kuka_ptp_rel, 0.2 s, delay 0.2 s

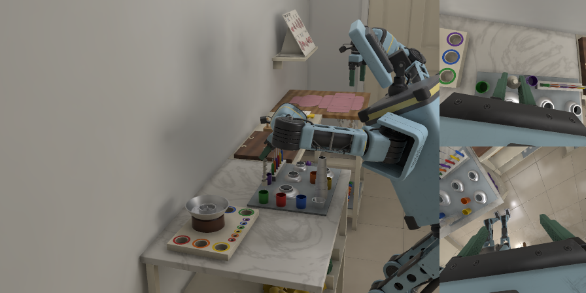R joints 160 58 -91 107 -56 115 -123, 387 -302 1196, 0 1 -100, 0 -100 -1, 110. L joints 133 43 -104 115 64 -77 85, 570 198 974, 56 8 -83, 14 -99 0, 23. Torso joints 391. Base. Camera -383 1779 1676, 56 -76 -34, -81 -58 -4

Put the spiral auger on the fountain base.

R: PTP_REL {A1 -0.01, A2 0.14, A3 0.00, A4 0.05, A5 -0.02, A6 0.02, A7 -0.08}
L: PTP_REL {A1 0.86, A2 5.51, A3 0.95, A4 -0.31, A5 1.13, A6 -0.41, A7 -4.85}
L: GRIP(16.7)
